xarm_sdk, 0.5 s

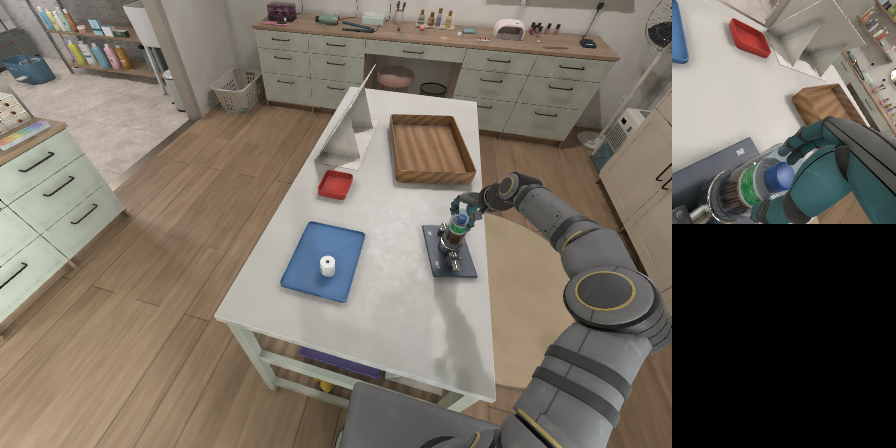R 654 -3 949, -2 -3 -100, 84 54 -3, 52, tips 11 7 105, 17 71 106, 3 71 105. Base. Head 16 48. Camera 15 178 1555, 64 18 -74, 27 -96 0
arm.set_servo_cartesian([654.2, -3.2, 949.0, -178.2, 0.6, 122.4])
arm.set_gripper_position(549)
arm.move_thumb(11.5, 6.6, 104.5)
arm.move_index(16.9, 71.3, 105.6)
arm.move_middle(2.6, 71.2, 105.0)
base.move(0.0, 0.0, 0.0)
head.move(16.0, 48.0)

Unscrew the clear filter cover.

arm.set_servo_cartesian([655.1, -5.0, 949.1, -180.2, -0.1, 147.7])
arm.set_gripper_position(592)
arm.move_thumb(11.0, 4.7, 104.6)
arm.move_index(16.3, 74.6, 105.7)
arm.move_middle(2.8, 74.8, 105.2)
base.move(0.0, 0.1, 0.0)
